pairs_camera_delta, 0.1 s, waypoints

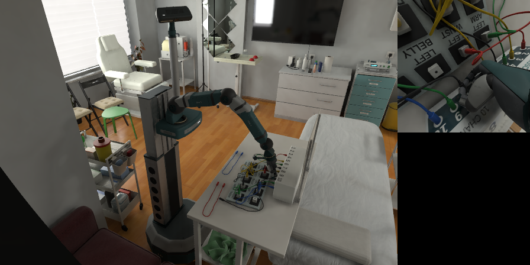R 455 288 1537, 15 95 -26, 40 18 90, 0, tips 19 36 106, 18 57 108, 6 45 63. Base. Camera 1915, -3 -87 -49

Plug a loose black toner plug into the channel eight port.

position x=-1 y=-1 z=+0 rotation rx=+0.0 ry=+0.3 rz=-0.4 grip=-1 thumb thumb_x=+0 thumb_y=+13 thumb_z=-6 index index_x=+3 index_y=-13 index_z=-8 middle middle_x=+0 middle_y=+0 middle_z=+0 | base forward=+0 left=+0 turn_left=+0.0
